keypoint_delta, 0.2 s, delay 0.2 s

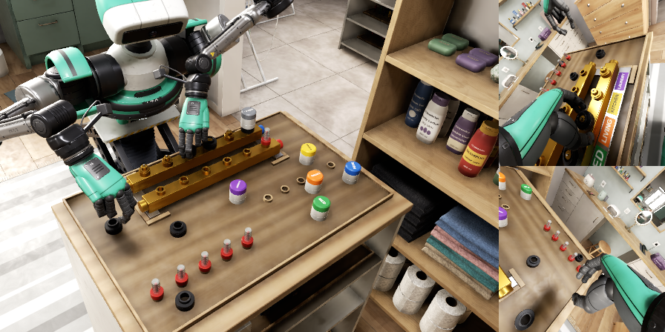R -233 685 620, 0 100 0, 84 0 -54, 28, tips 15 25 124, 24 68 125, 6 68 126, -10 40 66, -21 39 59. L -118 763 936, -1 100 0, 4 0 100, 47, tips 15 -16 125, 24 -78 126, 6 -78 125, -10 -40 66, -21 -39 59. Base. Camera 1707, 4 66 75, 100 -6 0

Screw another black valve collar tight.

R500500500504501497497501502t500500500i500500500m500500500r500500500l500500500 L500500498448500474549501526t500500500m500500500l501501500
